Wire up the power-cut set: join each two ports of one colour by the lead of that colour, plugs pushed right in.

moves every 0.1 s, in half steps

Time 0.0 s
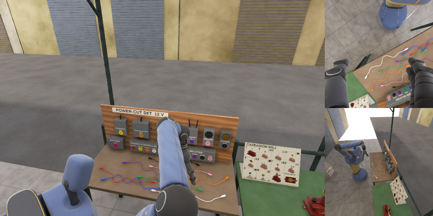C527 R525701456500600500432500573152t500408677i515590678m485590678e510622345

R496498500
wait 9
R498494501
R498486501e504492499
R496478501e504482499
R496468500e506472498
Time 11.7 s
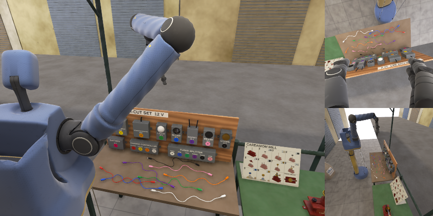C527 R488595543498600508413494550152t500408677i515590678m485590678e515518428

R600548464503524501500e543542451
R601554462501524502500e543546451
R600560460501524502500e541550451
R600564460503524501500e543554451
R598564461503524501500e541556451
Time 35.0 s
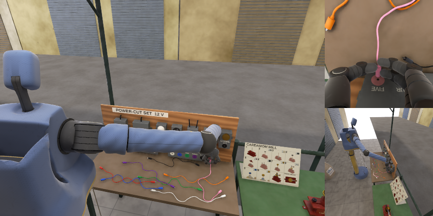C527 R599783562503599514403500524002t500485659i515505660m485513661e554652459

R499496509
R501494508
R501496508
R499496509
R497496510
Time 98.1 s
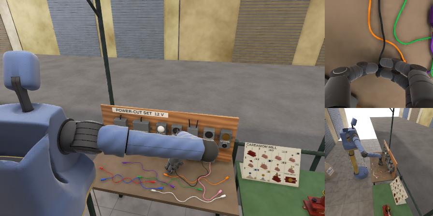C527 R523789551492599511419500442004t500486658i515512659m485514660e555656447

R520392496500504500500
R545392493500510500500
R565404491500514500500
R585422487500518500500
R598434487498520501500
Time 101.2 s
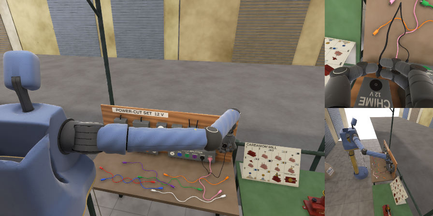C527 R622745551503599513401501513004t500486658i515512659m485514660e558641451

R496496500
R497496503
R499496507500502500500
R499496509
R497496510
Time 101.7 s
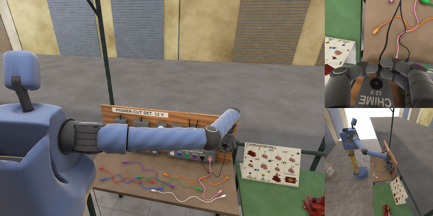C527 R622745553503599513401501514004t500486658i515512659m485514660e557642453

R497496510
R499496507
R499496507499502498500
R499496507
R497496508
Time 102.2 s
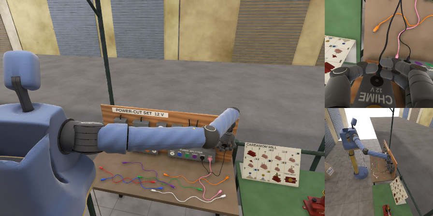C527 R623745555503599513401502514004t500486658i515512659m485514660e556642456

R499496509
R499496509
R499494507
R499494507
R499496507
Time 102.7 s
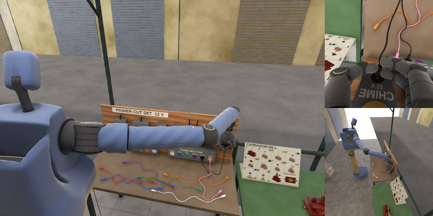C527 R623745558503599513401501515004t500486658i515512659m485514660e555643460

R499496509
R499496509
R497496510
R496496495
hold
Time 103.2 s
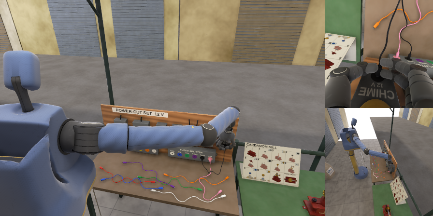C527 R624745559503599513401502514004t500486658i515511659m485515660e555644462

hold
R495494498
hold
hold
Rt500510494i500492496m500489495
R497496499t500513492i500490495m500487494
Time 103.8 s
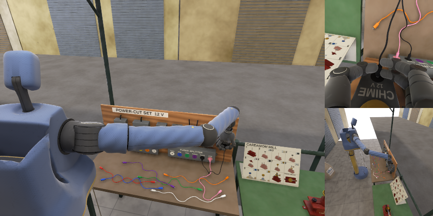C527 R624745559503599513401502515004t500486658i515511659m485514660e555643462

R498494501502502499500t500514492
R498494505
R499496507i500490495m500486493
R500496511t500514491
R499496513
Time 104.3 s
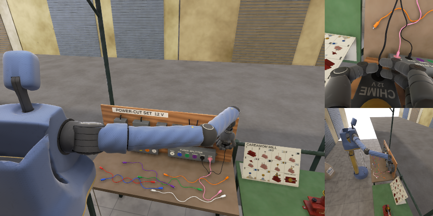C527 R624745560504599513401502515003t500487658i515510659m485515661e555644463

R500496515
R500496515
R500494517
R497496497
R495496498
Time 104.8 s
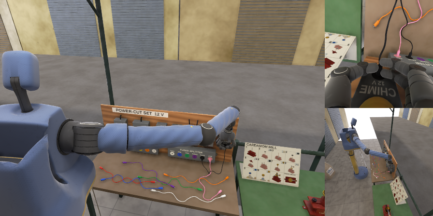C527 R624745561504599514401502515003t500487658i515511659m485515661e554644464

hold
hold
hold
hold
R495494498
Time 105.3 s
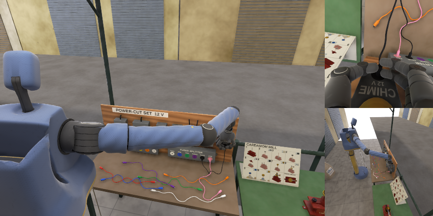C527 R624745561504599514401502515003t500487659i515511660m485515661e555644463

hold
hold
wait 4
R496494495
hold
Rt500513491
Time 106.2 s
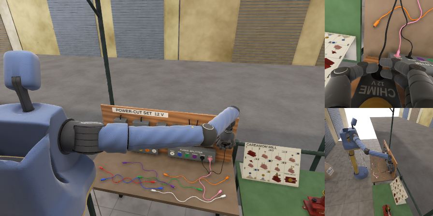C527 R624745561504599514401502515003t500487659i515511660m485515661e555644463

Rt500506495i500497497m500492495
Rt500496499i500506499m500501498
Rt500491501i500510500m500506499
R497496497t500490502i500510501m500507500
Rt500493501i500506502
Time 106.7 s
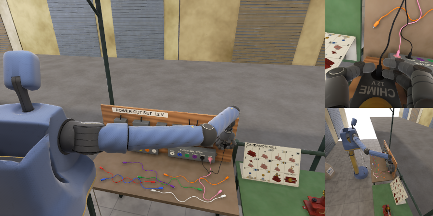C527 R624745560504599514401502515019t500478659i515520660m485520660e555644463

Rt500498499m500502500
hold
hold
Ri500499499
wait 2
R495488493
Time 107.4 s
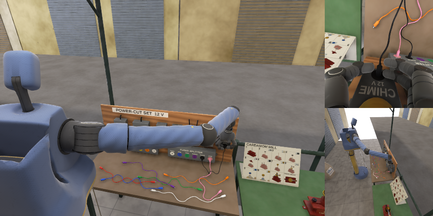C527 R624745560504599514401502515021t500478658i515520660m485521660e555644463

R493468488
R491458473501502502500
R486468448501506502500
R479488420500510500500
R474504396500514500500
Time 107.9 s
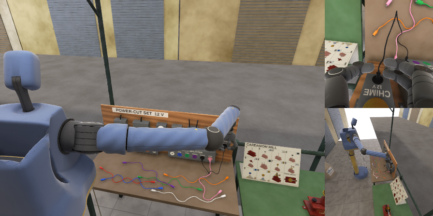C527 R621739548505599513402502521020t500478658i515520660m485521660e558639448

R471516384501518502500
R469522379501520502500
R469526383501522502500i500501500
R467532386501526502500
R469542390501534504500t500499500i500502500m500501500
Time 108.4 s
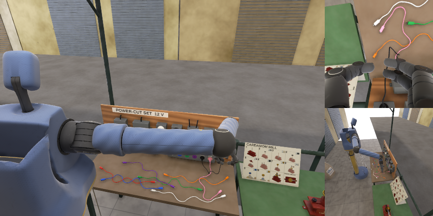C527 R613747517508599512409502541021t500478658i515521660m485521660e560622418

R469552396501544504500i500501500
R472562408501550502500t500498500i500502500m500502500
R475568426501554502500
R478568440501556502500t500497500i500502500m500503500e501516497
R479568446500554500500i500502500
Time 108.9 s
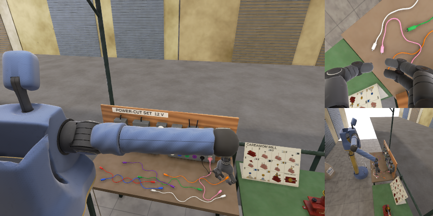C527 R608763498511599508435500576025t500475658i515523660m485523660e559615409

R481572452500552500500i500502500m500503500
R482586455500546500500
R486588469500536500500m500501500
R491572482500520500500
R495546493
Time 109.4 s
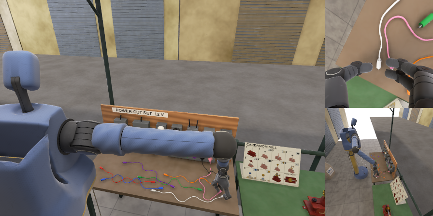C527 R604787488512599504467500595029t500474658i515525660m485526660e560622414

R497518497
hold
hold
hold
hold
hold
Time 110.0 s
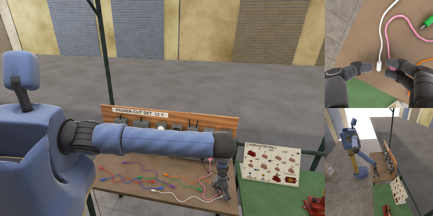C527 R604788488513599504467500594029t500474658i515525660m485526660e560624415

hold
R510498503
R522498506502502499500
R535502512t500502499i500498499m500498499
R543504517t500502500i500498500m500498500
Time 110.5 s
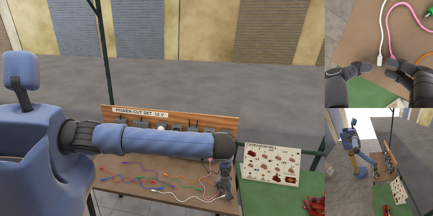C527 R610789490513599505468500595028t500474658i515524660m485525660e560626417

R542504518499502498500t500502500i500498500
R538504515t500504499i500497499m500497499
R525508507t500499500i500500501m500500501
R510512503t500499501i500500501m500500501
R502506499i500501501m500500501
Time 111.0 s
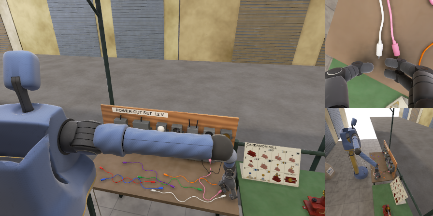C527 R618792493513599504469500595025t500475658i515523660m485524660e560632422

hold
R499496498502502499500
hold
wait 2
R497498499
R497502499
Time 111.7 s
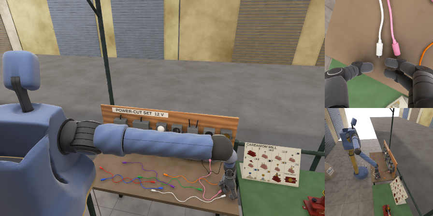C527 R618792493513599505469500595025t500475659i515523660m485523660e560632422

R497504499
R497506499
R497506499
R497508497
R497508497
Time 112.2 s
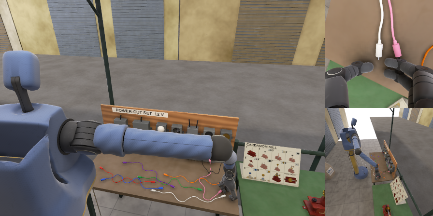C527 R618795494513599505469499595025t500475659i515523659m485523660e560634423

R497494497
hold
hold
hold
hold
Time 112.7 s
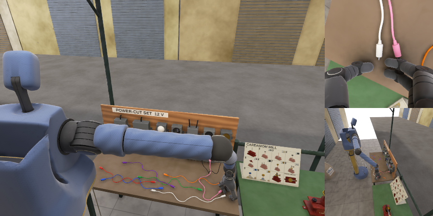C527 R618794493513599505469500595025t500475659i515523660m485523660e560633423

R497496499
hold
R492496497
R485496495
R479496491
R477496490
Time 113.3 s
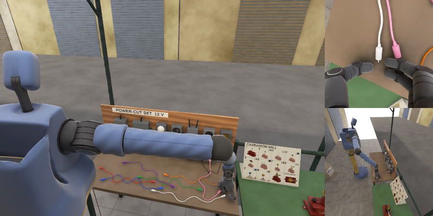C527 R616794493513599505469500595025t500475659i515523660m485523660e560632421

R474496489
R474496489
R474498489
R475498491
R473498491498498501500
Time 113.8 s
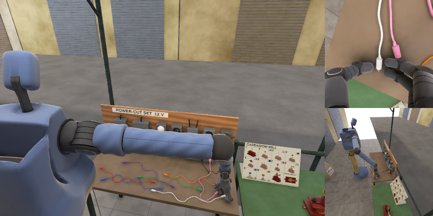C527 R609794490514599505470500595025t500475659i515523660m485523660e560629419

R475496491
R479496491
R486498493
R491498495
hold
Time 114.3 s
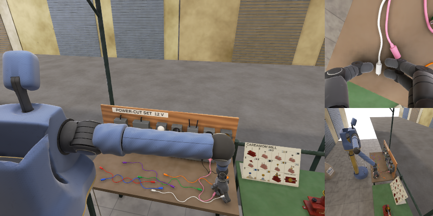C527 R605794489513599504469500595025t500475659i515523660m485523660e560628418

hold
hold
R493496499
R490496497i500501500
R490498496
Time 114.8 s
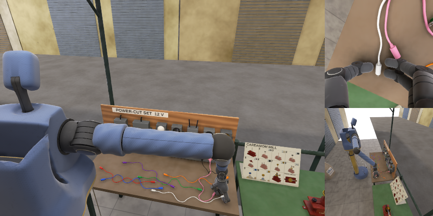C527 R604794489513599504469500595025t500475659i515523660m485523660e560628418

R490498496
hold
hold
hold
Rt500505500i500495500m500495500
